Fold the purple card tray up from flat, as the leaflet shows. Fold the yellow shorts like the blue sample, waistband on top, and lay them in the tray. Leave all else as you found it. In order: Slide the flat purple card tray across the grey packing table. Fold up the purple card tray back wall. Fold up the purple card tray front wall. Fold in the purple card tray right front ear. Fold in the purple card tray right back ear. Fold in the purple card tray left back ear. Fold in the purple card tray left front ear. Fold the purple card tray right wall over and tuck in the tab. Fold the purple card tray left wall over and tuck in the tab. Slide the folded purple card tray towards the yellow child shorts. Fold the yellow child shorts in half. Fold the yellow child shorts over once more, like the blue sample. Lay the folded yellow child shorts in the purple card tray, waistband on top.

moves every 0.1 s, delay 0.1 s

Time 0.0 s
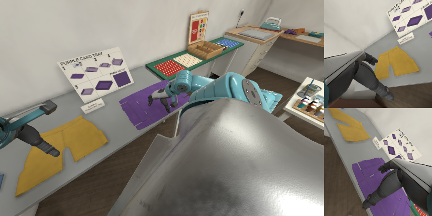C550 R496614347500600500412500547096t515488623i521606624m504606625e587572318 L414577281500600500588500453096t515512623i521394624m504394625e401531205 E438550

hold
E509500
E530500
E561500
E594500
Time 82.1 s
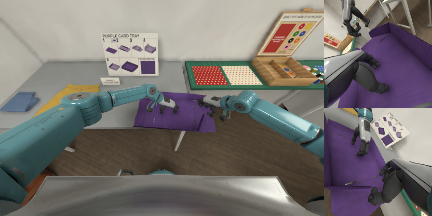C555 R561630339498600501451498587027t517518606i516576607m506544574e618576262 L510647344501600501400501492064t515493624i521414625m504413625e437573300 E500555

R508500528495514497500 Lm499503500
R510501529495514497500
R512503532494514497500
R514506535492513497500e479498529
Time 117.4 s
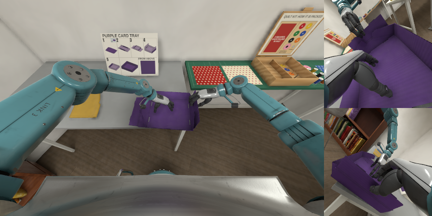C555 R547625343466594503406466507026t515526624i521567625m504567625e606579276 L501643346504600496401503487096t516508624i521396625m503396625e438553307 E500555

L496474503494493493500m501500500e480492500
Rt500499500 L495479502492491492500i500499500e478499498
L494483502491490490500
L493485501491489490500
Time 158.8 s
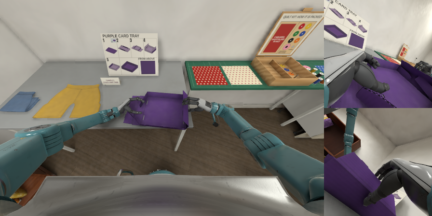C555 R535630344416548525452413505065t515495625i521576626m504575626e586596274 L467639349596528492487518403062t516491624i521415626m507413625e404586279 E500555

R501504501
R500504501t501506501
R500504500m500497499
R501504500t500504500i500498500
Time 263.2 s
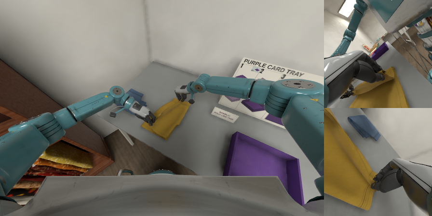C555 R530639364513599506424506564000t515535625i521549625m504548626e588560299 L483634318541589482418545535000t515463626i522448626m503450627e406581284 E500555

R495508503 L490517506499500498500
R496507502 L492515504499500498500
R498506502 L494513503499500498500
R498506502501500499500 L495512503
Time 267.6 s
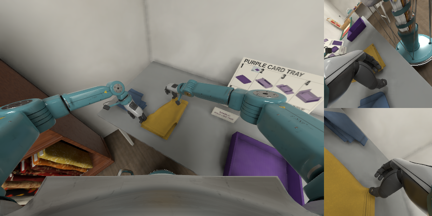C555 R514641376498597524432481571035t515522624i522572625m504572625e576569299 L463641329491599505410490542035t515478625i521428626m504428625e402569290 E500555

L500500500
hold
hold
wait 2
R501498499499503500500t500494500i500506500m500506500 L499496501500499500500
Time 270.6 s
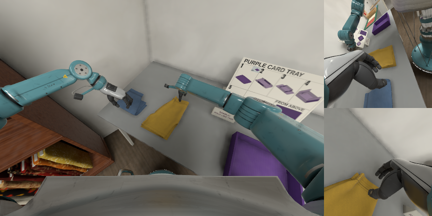C555 R532636367498600496546505588046t515516624i522578625m504578625e575575296 L449613332500600500400499503035t515478625i521428626m504428625e384557280 E500555

hold
R500505499t500498500i500502500m500502500
R500510498
R500513498
R500513499
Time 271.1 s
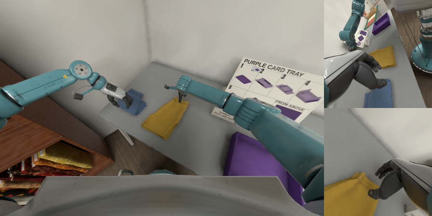C555 R533638366498600496546505588049t515515624i522579625m504579625e575576296 L449613332500600500400500503035t515478625i521428626m504428625e384557280 E500555

R499513499
R499513499
R500510499
R500506500
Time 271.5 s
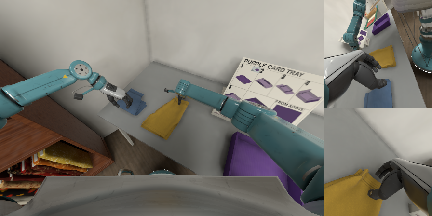C555 R532644366498600496546505589050t515514624i522579625m504580625e573579295 L449613332500600500400499503035t515478625i521428626m504428625e384557280 E500555

R500505500
R500505500
R500505500
R500504500
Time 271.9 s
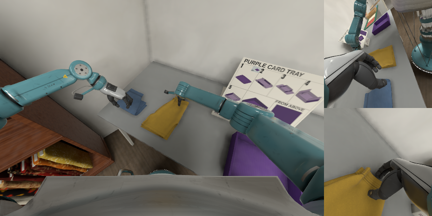C555 R532647366498600496546505589050t515514624i522579625m504580625e572580294 L449613332500600500400499503035t515478625i521428626m504428625e384557280 E500555

hold
R500501500
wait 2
R499501498t500505500i499495500m500495500
R498501496
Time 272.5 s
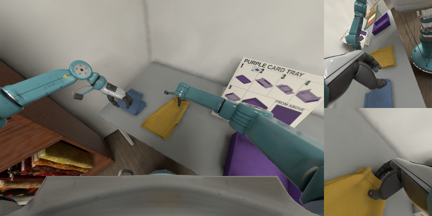C555 R532647366498600496546505589050t515514624i522579625m504579625e572580294 L449613332500600500400499503035t515478625i521428626m504428625e384557280 E500555

R498501496499500500500t500505500i500495500m500495500
R499501497t500504500i500496500m500495500
R498501497t500503500i500496500m500495500
R498501497t500503500i500496500m500495500
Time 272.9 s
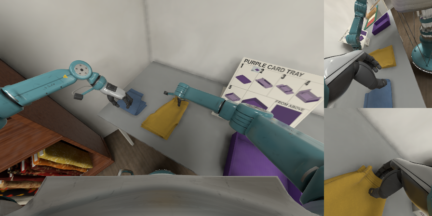C555 R532647365498600495546506588039t515520624i521574625m504574625e572580294 L449613332500600500400500503035t515478625i521428626m504428625e384557280 E500555

R499501497499500501500t500503500i500496500m500495500
R499501497t500503500i500496500m500495500
R498501497i500496500m500495500
R498501497t500503500i500496500m500495500
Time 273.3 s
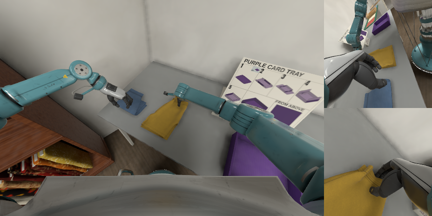C555 R531647363497600494546507588029t515524624i521570625m504568625e572580294 L449613332500600500400500503035t515478625i521428626m504428625e384557280 E500555

R498501497i500495500m500495500
R499501497499500500500t500503501i500495500m500494500
R499502497t500503501i500495500m500494500
R499502497t500504501i500495500m500494500
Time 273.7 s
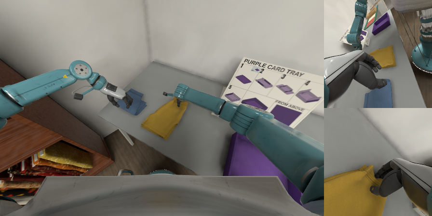C555 R530647362496600494546507588022t515527624i521565625m504562626e572581293 L449613332500600500400500503035t515478625i521428626m504428625e384557280 E500555

R499502497t500505500i500494500m500494500
Rt500506500i500494500m500494500
Rt500507499i500493499m500493499
Ri500492499m500493499
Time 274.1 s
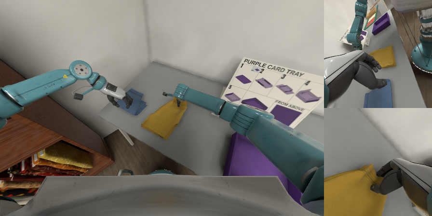C555 R530647362496600494546507588011t515531625i521560626m504555626e573581293 L449613332500600500400500503035t515478625i521428626m504428625e384557280 E500555

Ri500493499m500493499
Rt500502499i500493499m500494499
Ri500493499
Ri500493499m500498498
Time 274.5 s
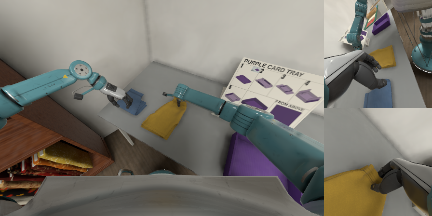C555 R530647361496600493546508588006t515531625i521555626m504550627e573581293 L449613332500600500400500503035t515478625i521428626m504428625e384557280 E500555

Ri500493499
R500502499t501507498i499496498m500496498
Rt502516496i498491496m501493497
Rt503525492i498487494m501490496
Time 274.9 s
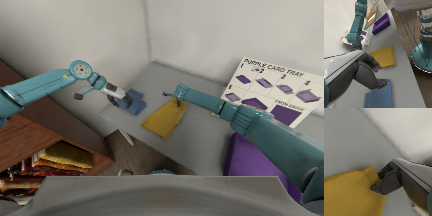C555 R530647361496600493546508588004t515531625i521550625m504550626e573581293 L449613332500600500400500503035t515478625i521428626m504428625e384557280 E500555

Rt503527490i498486493m501490495
Rt503527490i499486493m501490495
Rt503527490i497486493
Ri496487494
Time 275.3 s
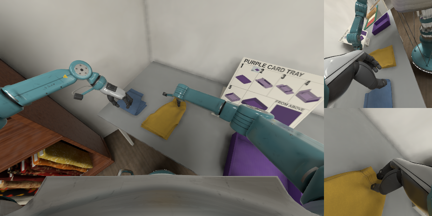C555 R530647361496600493546508588000t514532625i524547624m503547626e573581293 L449613332500600500400499503035t515478625i521428626m504428625e384557280 E500555

hold
Rt504527490i500484493
hold
R500501500
R500498499e502497502
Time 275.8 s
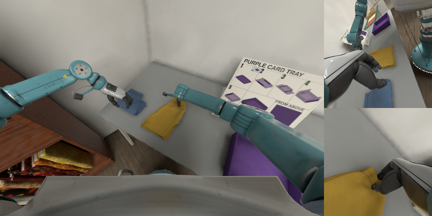C555 R530647361496600493546508588000t514533624i520549625m505548626e573581293 L449613332500600500400499503035t515478625i521428626m504428625e384557280 E500555

R499493498501500500500e504496502
R498488497502500499500e505496501
R497485495503500499500e505497501
R496483493503500498500e506497501
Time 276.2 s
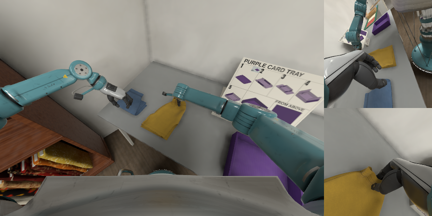C555 R529644360497600495546505588000t514533625i520549625m505548626e574580294 L449613332500600500400500503035t515478625i521428626m504428625e384557280 E500555

R495481491504500497500
R494480489505500497500
R493481488506500497500
R492482487506500497500
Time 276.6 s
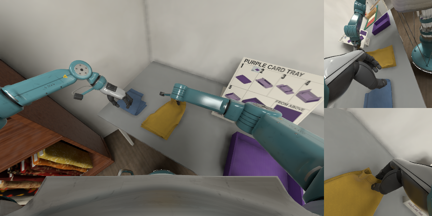C555 R527635356501600502546498589000t514533625i520549625m505548626e577579294 L449613332500600500400500503035t515478625i521428626m504428625e384557280 E500555

R492483487506500497500
R492484486506500496500
R493487486506500496500
R493489487505501497500
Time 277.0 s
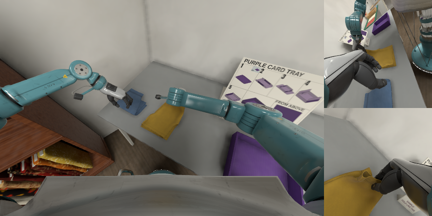C555 R524628351506599512546487588000t514533624i520549625m505548626e577579293 L449613332500600500400500503035t515478625i521428626m504428625e384557280 E500555

R493492489503500498500
R494494492502500499500
R497497495502500499500
hold
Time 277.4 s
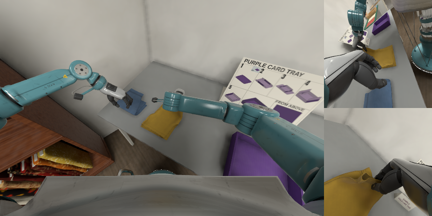C555 R522625347508598517546481587000t514533624i520549625m505548626e576579293 L449613332500600500400500503035t515478625i521428626m504428625e384557280 E500555

hold
R500500500
hold
B497502500
B487508500
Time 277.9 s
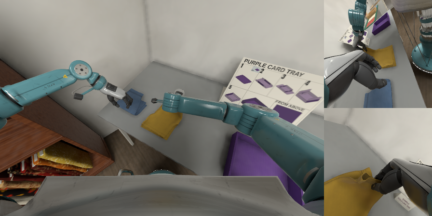C556 R521625346509598517546481587000t514533624i520549625m505548626e575580293 L449613332499600500400499503035t515478625i521428626m504428625e383557279 E500555

B473515500
L498499497500500499500 B461521500
B455525500
B454526500
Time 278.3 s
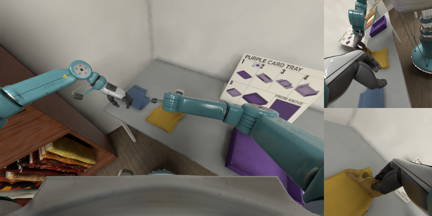C555 R522625347509598517546481587000t514533624i520549625m505548626e577580296 L449613332500600500400500503035t515478625i521428626m504428625e385557282 E500555

B458524500
B467519500
B480511500
hold
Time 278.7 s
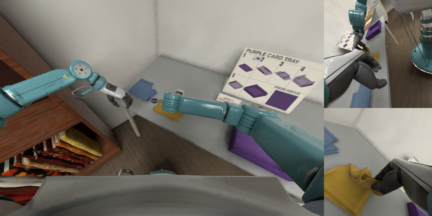C555 R522625347509598518546480587000t514533624i520549625m505548626e577580295 L449613333500600500400500503035t515478625i521428626m504428625e385557282 E500555

hold
hold
hold
hold
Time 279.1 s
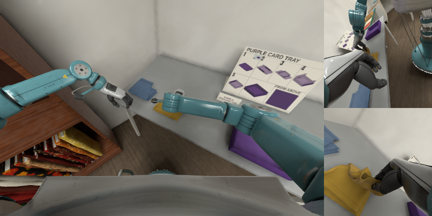C555 R522625347509598517546481587000t514533624i520549625m505548626e576580293 L449613332500600500400500503035t515478625i521428626m504428625e384557280 E500555

hold
hold
hold
R497500497502500499500
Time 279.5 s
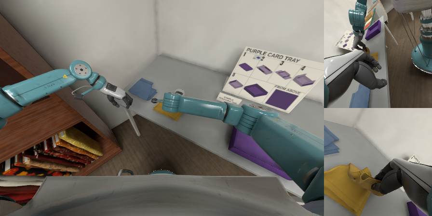C555 R522625347509598517546481587000t514533624i520549625m505548626e576580293 L449613332500600500400500503035t515478625i521428626m504428625e384557280 E500555

R495502495503500498500
R494506492505500497500
R494508489507500496500
R493510488510500495500
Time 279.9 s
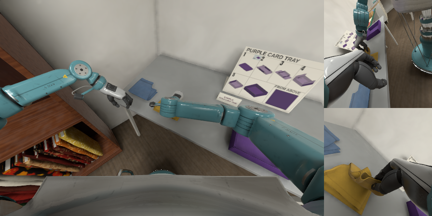C555 R520627344512597523545474585000t514533624i520549625m505548626e574581293 L449613332500600500400500503035t515478625i521428626m504428625e384557280 E500555

R493512487510500495500
R493514487510500494500
R492514487511500494500
R492515488511500495500
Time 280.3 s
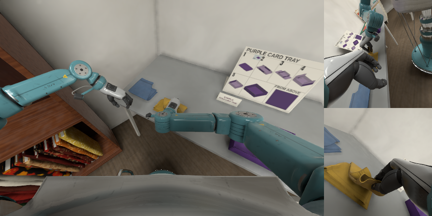C555 R517631339520591537542458580000t514533624i520549625m505548626e569585290 L449613332500600500400500503035t515478625i521428626m504428625e384557280 E500555

R494514488510500495500
R494514489509500495500
R494513490509500495500
R495512492508500496500
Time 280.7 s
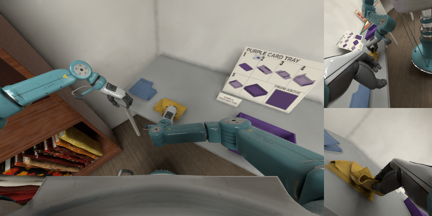C555 R514638335527582551538442572000t514534624i520549625m505548626e561592286 L449613332500600500400500504035t515478625i521428626m504428625e384557280 E500555

R496511493506500497500e490512488
R497509494504500498500e494511487
R498507496503500499500e496508490
Re498504495
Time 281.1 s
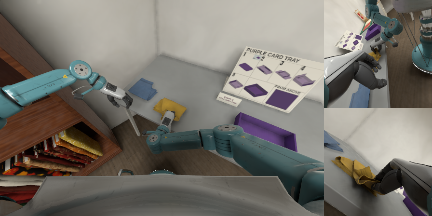C555 R513641333530577556536437568000t514534624i520549625m505548626e558595282 L449613332500600500400500504035t515478625i521428626m504428625e384557280 E500555

hold
R500500500
hold
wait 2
R499500499496500502500t504526490i499485493e504502497
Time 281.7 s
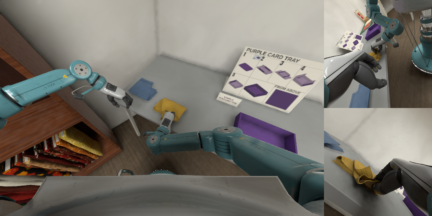C555 R513642332530577557536436568000t514534624i520549625m505548626e558596281 L449613332500600500400500504035t515478625i521428626m504428625e384557280 E500555

R499500498492500504500t503516494i500496498m499499497e508504494
R499500497490500505500t502498499i501513501m499512500
R499500498490500505500t501486500i500524501m499522500
R499499499490500505500t501482500i500522500m500525500
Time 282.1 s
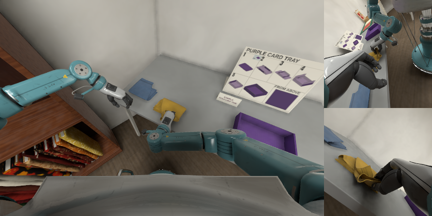C555 R512642331524585546540448575013t515531624i521559626m504559626e561597279 L449613332500600500400500503035t515478625i521428626m504428625e384557280 E500555

R500499499490500505500t500484500i500518499m500516499
R500498499490500505500t500493500i500508499m500508499
R500498500490500506500t500499500
R500498500490500506500
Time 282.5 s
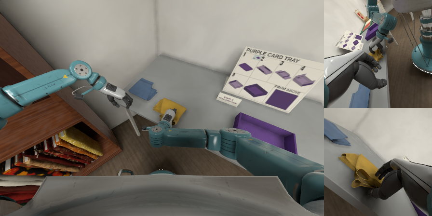C555 R512642330517593533544463582044t515517624i521576625m504576625e564596280 L449613332500600500400500503035t515478625i521428626m504428625e384557280 E500555

R500498500490500505500i500499500
R500498499490500505500
R500498499490500505500
R500499500492500504500
